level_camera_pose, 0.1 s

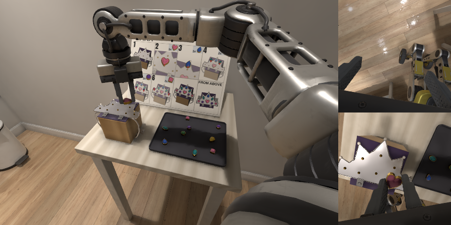R -132 277 409, 1 100 -1, 96 -1 27, 25. L -419 99 -143, 0 100 0, 78 0 63, 110. Base. Head -39 39. Camera 1189, 0 63 78, 100 0 0
R467569352501600499596499527025 L395525214500600500578500563110 B500500500 E500500

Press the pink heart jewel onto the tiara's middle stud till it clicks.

R459571352500600500590500544015
